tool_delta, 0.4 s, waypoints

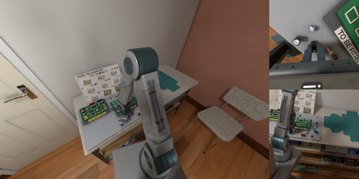R -72 700 366, 0 100 0, 5 0 100, 14. Base. Camera 727, 0 69 72, 100 0 0

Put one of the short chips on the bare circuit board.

R500504477500500507486 B500500500
